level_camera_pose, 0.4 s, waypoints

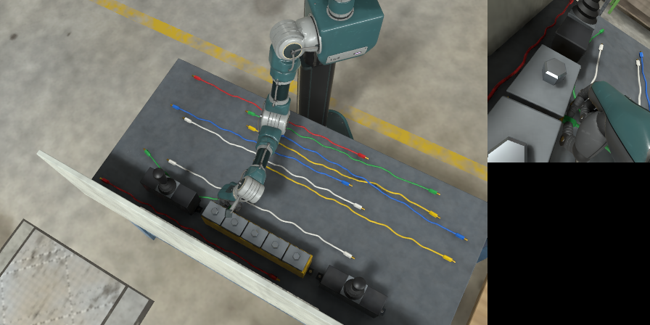R -193 1712 527, 4 97 -22, -82 16 56, 2, tips 16 34 107, 18 56 108, 7 45 63, -10 43 56, -22 42 51. Base. Camera 1760, -8 92 38, 100 9 0
R452928382504597478418516556002t500500500i500500500m500500500r500500500l500500500 B500500500

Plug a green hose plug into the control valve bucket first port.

R450928380505598481421515559000t505525483i506478482
